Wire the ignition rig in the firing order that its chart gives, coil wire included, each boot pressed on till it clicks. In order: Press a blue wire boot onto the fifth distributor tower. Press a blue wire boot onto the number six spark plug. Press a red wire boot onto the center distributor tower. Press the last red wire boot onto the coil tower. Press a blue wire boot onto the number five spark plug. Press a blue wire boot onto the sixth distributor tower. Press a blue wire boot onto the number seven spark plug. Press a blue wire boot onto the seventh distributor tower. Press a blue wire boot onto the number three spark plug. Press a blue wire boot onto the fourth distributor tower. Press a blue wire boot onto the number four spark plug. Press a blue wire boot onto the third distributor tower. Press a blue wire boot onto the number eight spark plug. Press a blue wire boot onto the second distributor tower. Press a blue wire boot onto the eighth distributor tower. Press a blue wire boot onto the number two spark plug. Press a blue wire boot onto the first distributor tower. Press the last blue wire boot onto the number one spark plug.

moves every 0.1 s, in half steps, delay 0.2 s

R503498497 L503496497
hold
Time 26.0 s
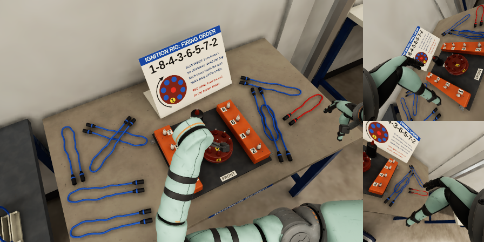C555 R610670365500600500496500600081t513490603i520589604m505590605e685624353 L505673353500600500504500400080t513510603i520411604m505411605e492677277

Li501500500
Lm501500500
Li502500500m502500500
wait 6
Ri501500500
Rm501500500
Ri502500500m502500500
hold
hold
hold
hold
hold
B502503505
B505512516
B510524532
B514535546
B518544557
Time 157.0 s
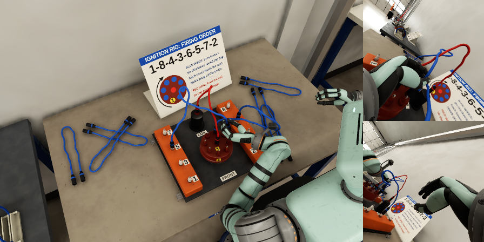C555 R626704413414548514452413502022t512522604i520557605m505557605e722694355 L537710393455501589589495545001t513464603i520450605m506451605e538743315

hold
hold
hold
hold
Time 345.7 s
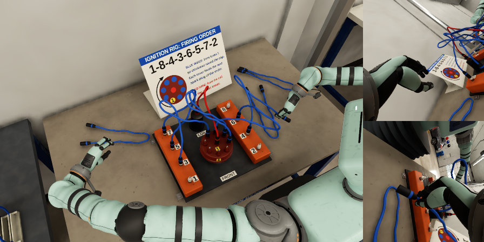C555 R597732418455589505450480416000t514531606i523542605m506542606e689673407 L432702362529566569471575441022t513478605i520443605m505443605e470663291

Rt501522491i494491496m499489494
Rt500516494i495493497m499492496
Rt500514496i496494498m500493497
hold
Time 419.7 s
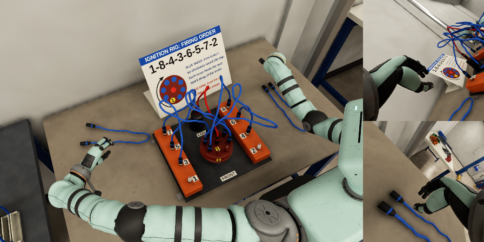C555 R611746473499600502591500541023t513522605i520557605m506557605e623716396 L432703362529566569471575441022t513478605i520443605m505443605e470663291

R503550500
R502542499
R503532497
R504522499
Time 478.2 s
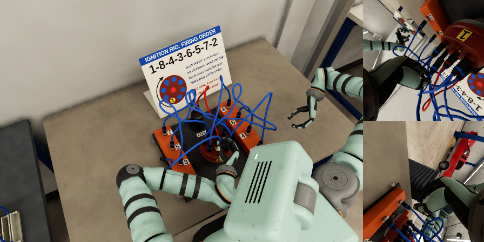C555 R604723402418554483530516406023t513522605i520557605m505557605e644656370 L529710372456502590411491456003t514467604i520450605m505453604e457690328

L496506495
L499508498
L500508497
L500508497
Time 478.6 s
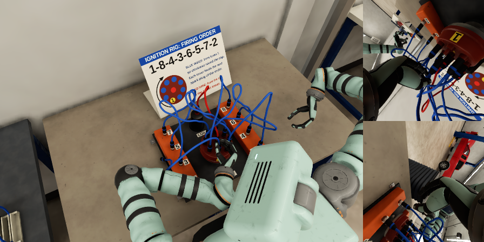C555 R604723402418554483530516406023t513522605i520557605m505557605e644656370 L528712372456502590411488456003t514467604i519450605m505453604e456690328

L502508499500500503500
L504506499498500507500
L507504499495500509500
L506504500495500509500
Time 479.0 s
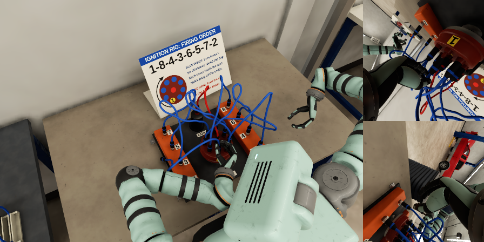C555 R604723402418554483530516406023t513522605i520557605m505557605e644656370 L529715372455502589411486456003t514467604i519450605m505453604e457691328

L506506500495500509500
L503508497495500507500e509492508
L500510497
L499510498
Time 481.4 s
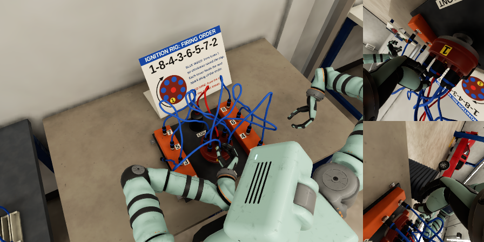C555 R604723402418554482530515406023t513522605i520557605m505557605e644657370 L530721373455502589413478457018t512476604i520445605m505445605e460693329

L500496497502500496500t500501500
L497494497507500484500i500501500
L493492498511498473500e489512491
L492492499513498468500t500499500
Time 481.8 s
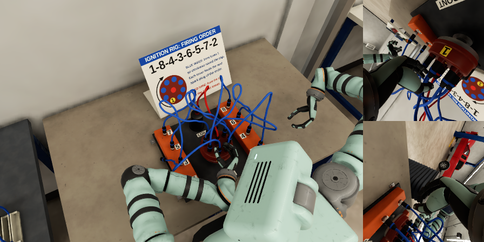C555 R604723402418554483530516406023t513522605i520557605m505557605e645656370 L530721372455502589412481457025t513480604i520442605m505443605e459694328

L493492498512500471500
L496494498509500482500
hold
L500498497
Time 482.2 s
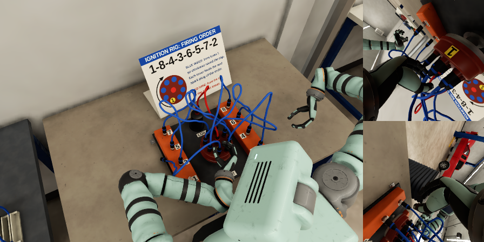C555 R604723402418554483530516406023t513522605i520557605m505557605e645656370 L529720373455504589411505455024t513479604i520442605m505442605e457697326

Lt500497500i500502500m500503500
Li499500500m500501500
Lt500493498i499502499m500503499
Lt499500500i500499500m501500500
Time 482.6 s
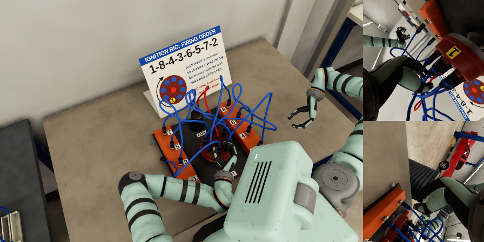C555 R604723402418554483530516406023t513522605i520557605m505557605e645656370 L529720373455504589411505455021t513477604i520443605m505444605e457697325

Lt500497499i500501500m500502500
Lt500495499i500503500m500503499
Lt500501501i500501501m500501501
Lt500501500i500499500m500500501
Lt500498500i500501500m500502500
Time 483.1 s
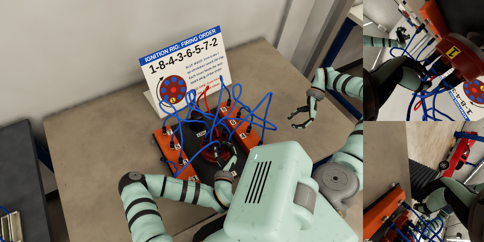C555 R604723402418554483530516406023t513522605i520557605m505557605e645656370 L529720373455504589411505455016t513474604i520444605m505446605e457697325

Lt500497501i500505500m500505500
Lt500498501i500504500m500505500
Lt500498500i500504500m500504500
Lt500495500i500505500m500505500
Lm500505500
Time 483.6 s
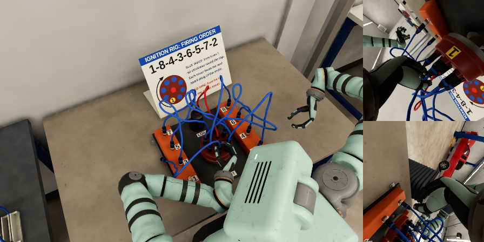C555 R604723402418554483530516406023t513522605i520557605m505557605e645656370 L529720373455504589411505455009t513471605i520448605m505451605e457697325

Li500505500m500506500
Lt500495500i500506500m500507499
Lt500493500i500507500m500508499
Lt500495499i500503499m500504498
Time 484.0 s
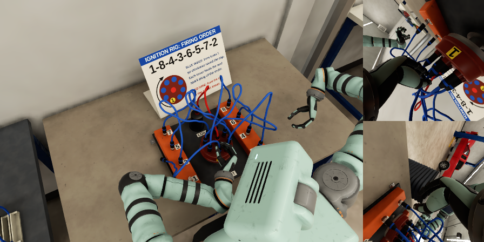C555 R604723402418554483530516406023t513522605i520557605m505557605e645656370 L529720373455504589411505455004t513470605i520452606m506453607e458698326

L496498498t500488496i499507497m499509496
Lt501483495i498510497m498511495
Lt501482494i497511497m498512495
hold
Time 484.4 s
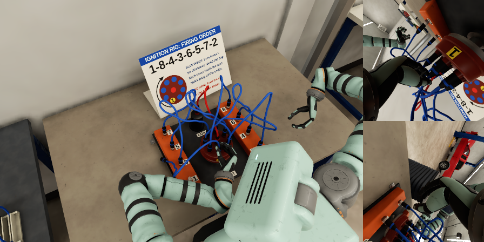C555 R604723402418554483530516406023t513522605i520557605m505557605e644656370 L529719373455504589411505455003t513469606i521453606m506454608e457697325

hold
hold
L497500500t503473488i497514494m499516491
L497502500t505462480i495520491m498521487
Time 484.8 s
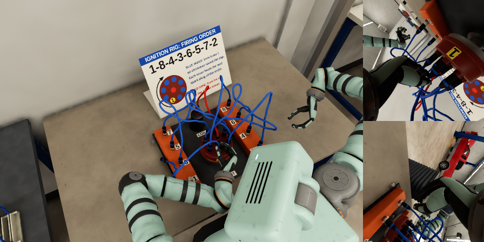C555 R604723402418554483530516406023t513522605i520557605m505557605e644656370 L529720373455504589411505455002t512469606i520453607m505454608e457698325

L499506498t505459477i494521490m498523486
L499512498
L496514498
L496516498i494522489m497522485
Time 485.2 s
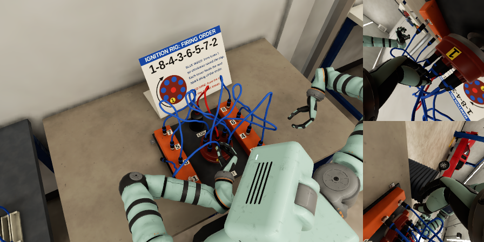C555 R604723402418554483530516406023t513522605i520557605m505557605e644656370 L530720373455503589411506455001t513468606i521453607m505455608e458698325

L496520498
L496524498
L496524498m497522486
Lt506460477
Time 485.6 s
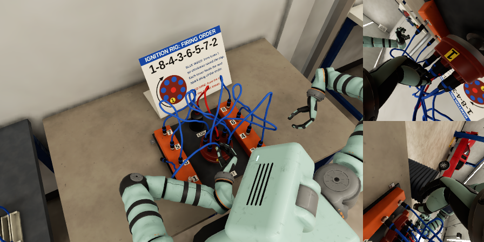C555 R604723402418554483530516406023t513522605i520557605m505557605e644657370 L530721373455502589411506455001t512468606i520453607m506456607e458699325

hold
hold
L497510500t505462479i495521491m497520487
L499502498t504472487i497516493m498514491e504494505
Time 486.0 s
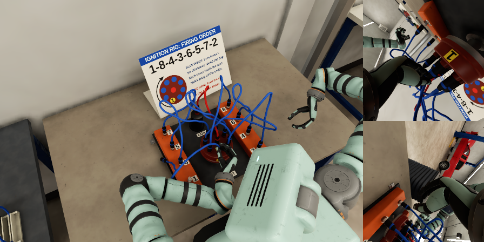C555 R604723402418554483530516406023t513522605i520557605m505557605e644657370 L530721373455502589411506455001t512468606i520453607m505456607e458699325

L499502498t501493496i499502498m500501496
Lt500508499i499492499m499488499
Lt500511498i498489499m499487498
Lt502512499i500489499m499488498
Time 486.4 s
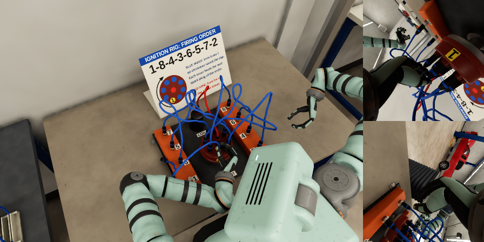C555 R604723402418554482530515406023t513522605i520557605m505557605e644657370 L530721373455503589411505455005t511469605i521451606m506452606e458698326

Lt500507500i499494499m500496499
Lt500502500i499499500
Li500502500
L500496494i500502500
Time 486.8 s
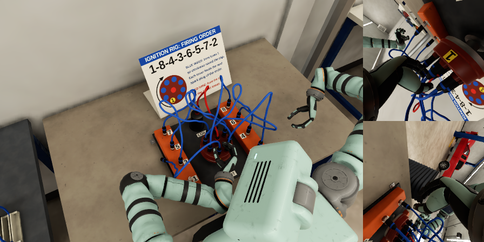C555 R604723402418554483530516406023t513522605i520557605m505557605e645656370 L530722373455504589411505455025t513480604i520441605m506442605e458698326

L507496481t500499500m500501500
L516496466500502500500
L513492466494512500500
L507486471486522499500
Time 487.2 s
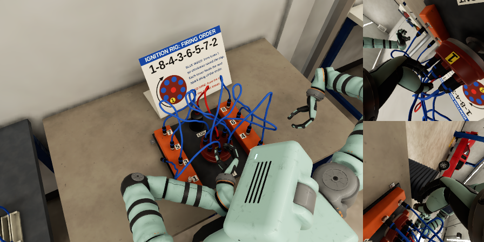C555 R604723402418554482530515406023t513522605i520557605m505557605e645656370 L532721369456504590411505456022t513478604i520443605m506443605e459701325

L502478477480528498500e468426511
L497470484479530500500e462404511
L495466488479530500500e460392505
L493462488479532500500
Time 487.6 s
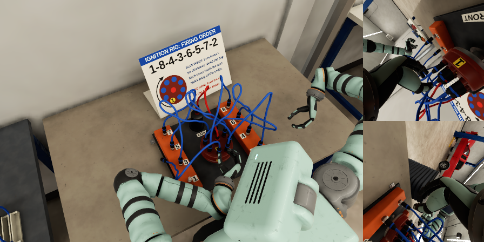C555 R604723402418554483530516406023t513522605i520557605m505557605e644656370 L533718365474516595404501474022t513478604i520443605m506443605e453687327

L491458489478532502500
L488456489477532504500
L488454489477530504500
L485452489477530504500
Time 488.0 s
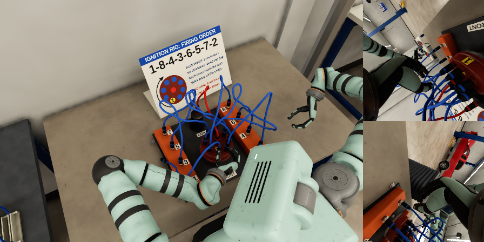C555 R604723402418554482530515406023t513522605i520557605m505557605e644656370 L532710362497532595400497497022t513478604i520443605m506443605e444662323

L484450490478532505500
L482450491478532505500
L479450491477530506500
L478448492478530508500
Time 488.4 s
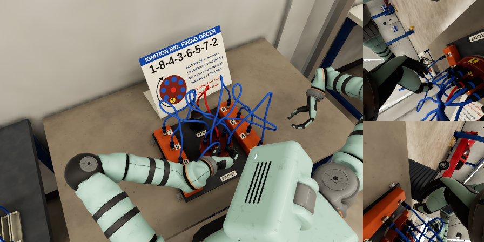C555 R604723402418554482530515406023t513522605i520557605m505557605e644656370 L530701360516547586402495521022t513478604i520443605m506444605e438641312

L477450491478530508500
L474450491478530511500
L471450490479530512500
L468452490479530512500
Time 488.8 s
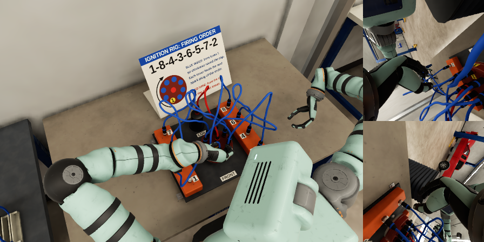C555 R604723402418554482530515406023t513522605i520557605m505557605e644656370 L525691358531562572410494543022t513478604i520443605m506444605e440625300

L465454490480530514500e517468483
L463456490482530515500e516478491
L457458489483530517500
L454462489484530518500
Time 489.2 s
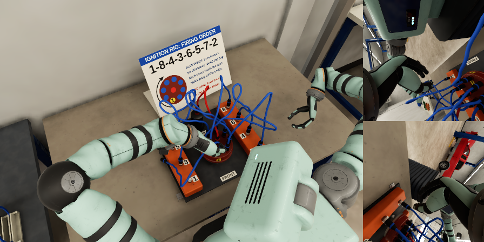C555 R604723402418554483530516406023t513522605i520557605m505557605e644656370 L519682355538575554423494564022t513478604i520443605m506444605e443617295

L451466489488530520500
L451472489490530519500
L468484493492518512500
hold
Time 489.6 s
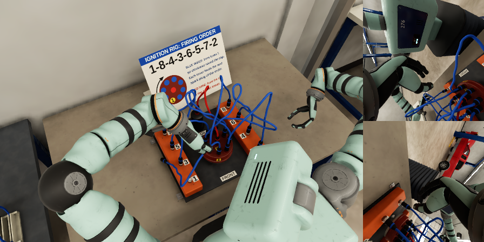C555 R604723402418554483530516406023t513522605i520557605m505557605e644656370 L508675352538585537441491580022t513478604i520443605m506444605e446614295

hold
hold
hold
hold
hold
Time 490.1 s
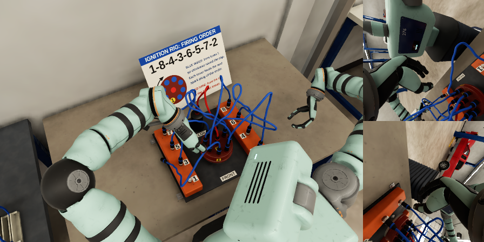C555 R604723402418554483530516406023t513522605i520557605m505557605e644656370 L507675352537586535443491581022t513478604i520443605m506444605e446614295

L499498496
hold
L497498497
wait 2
L487490490504508499500
L473486486507516496500
L460504489509522495500
L451528497512526495500
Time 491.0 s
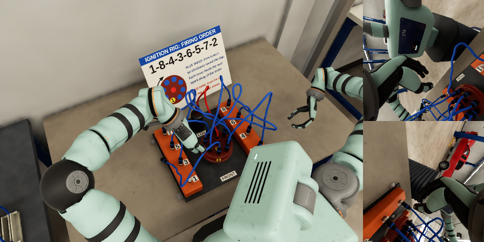C555 R604723402418554482530515406023t513522605i520557605m505557605e644656370 L505673351539585535446490584022t513478604i520443605m506444605e444615293

L447550505513528494500
L448562512515530493500e478540521
L449566517515530493500e482540523
L450568516518528493500e482544525
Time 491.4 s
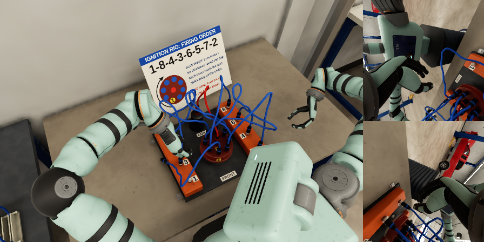C555 R604723402418554483530516406023t513522605i520557605m505557605e644657370 L495681351550580534463484592022t513478604i520443605m506444605e438623295

L452570517518526493500
L450570518516526491500
L450572518516526491500
L451574520516526491500
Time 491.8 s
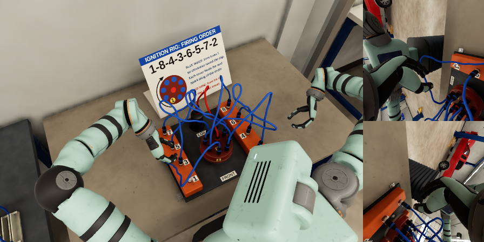C555 R604723402418554483530516406023t513522605i520557605m505557605e645656370 L483699356564571530485473595022t513478604i520443605m506444605e434633301

L451574520518526490500
L453572519517526489500
L453570516517524489500e500558528
L456570516517522489500e507554530
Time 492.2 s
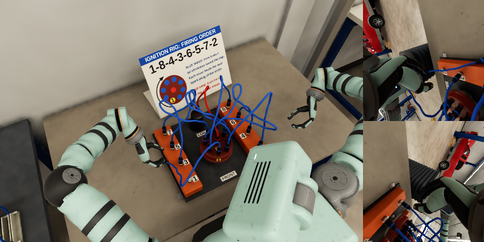C555 R604723402418554483530516406023t513522605i520557605m505557605e645656370 L474713360574563525499464593022t513478604i520443605m506444605e432646307

L462566514515522490500e509558529
L469562510515520490500e509558526
L481556508512518490500
L494548508511516491500
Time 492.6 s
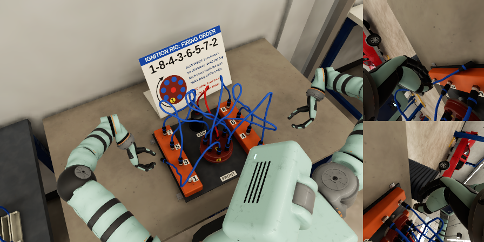C555 R604723402418554483530516406023t513522605i520557605m505557605e645656370 L464731364584552516513452587022t513478604i520443605m506444605e433659312

L507534505508512494500
L515520503505508496500
L511508501
L503500497503500500500
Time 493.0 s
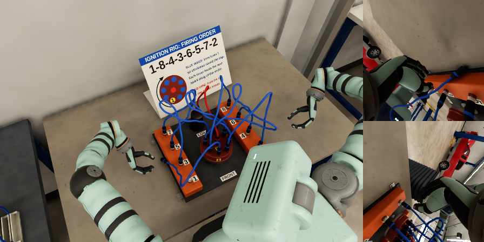C555 R604723402418554483530516406023t513522605i520557605m505557605e645656370 L465739365588547510518447583022t513478604i520443605m506444605e436667316

hold
hold
L513510500502496493500
L528524502507490486500
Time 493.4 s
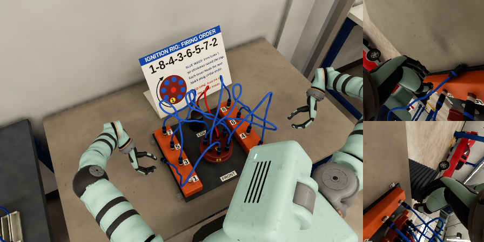C555 R604723402418554483530516406023t513522605i520557605m505557605e645656370 L466739366588546510519446582022t513478604i520443605m506444605e436667316

L532534504511488483500
L534538503510486481500
L537530503507490486500
L535518504505494493500
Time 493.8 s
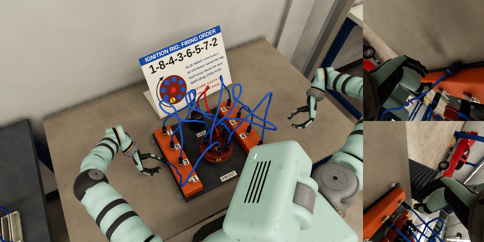C555 R604723402418554482530515406023t513522605i520557605m505557605e645656370 L472745367591536518508440580022t513478604i520443605m506444605e435675315

L532510504
L524504504
L513502500500500500500
hold
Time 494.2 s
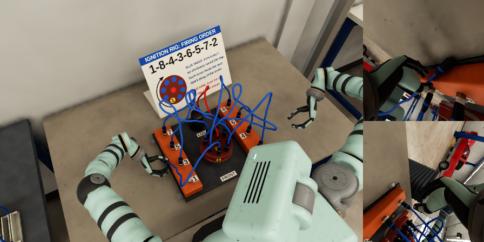C555 R604723402418554483530516406023t513522605i520557605m505557605e645656370 L480750369592532523502438578022t513478604i520443605m506444605e436678316

hold
L500496497t500498500i500502500m500501501
Li500501500m499500500
Lt500494499i500503500m500502500
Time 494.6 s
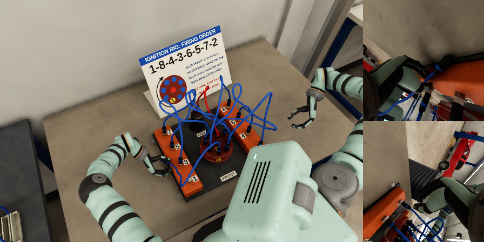C555 R604723402418554482530515406023t513522605i520557605m505557605e645656370 L480750369592532523502438579020t513477604i520444605m505444605e436678316

Lt501490498i499505499m500505499
Lm500505499
Lt501493498i500504499m500506498
Lt500506502i501500501m500502501
L502498499i501501501m500503501
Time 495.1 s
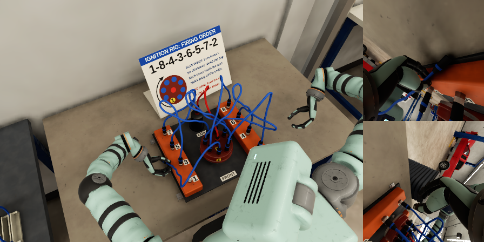C555 R604723402418554483530516406023t513522605i520557605m505557605e645656370 L480750369592532523502438579009t513470603i519449604m506447604e436678316

Lt500506501i500502501m500503501
Li500504500m500504500
Lt500501500i500505500m500505500
Li500505500
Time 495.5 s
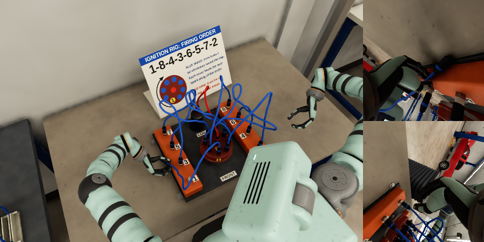C555 R604723402418554483530516406023t513522605i520557605m505557605e645656370 L480750369592532523502438579013t513476604i520451605m506449605e436678316

Li500505500m500505500
Li500506500m500506500
Li500506499m500506499
Li500505499m500507499
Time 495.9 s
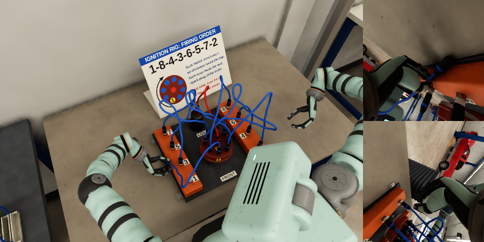C555 R604723402418554483530516406023t513522605i520557605m505557605e644656370 L479750368592532522502438579010t513477605i520456606m506450606e436678316

Lm499508499
Li499503499
Lm499508499
Lm500509498
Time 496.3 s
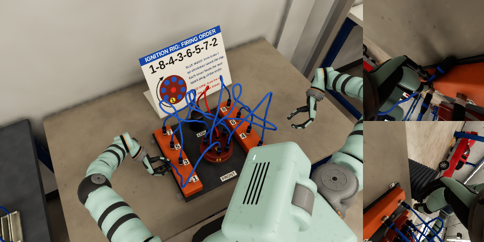C555 R604723402418554483530516406023t513522605i520557605m505557605e644656370 L479750368592532522502438579009t513478605i521460605m506452607e436678316

Lm500510498
Lt501493499i499503499m499506497
Lt501488497i498505498m498508495
Lt501485496i497507497m498509494
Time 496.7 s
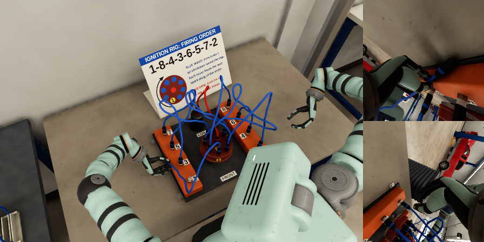C555 R603723402418554483530516406023t513522605i520557605m505557605e644656370 L479750368592532522502438579007t512477605i521460605m507454608e436678315

hold
hold
hold
hold
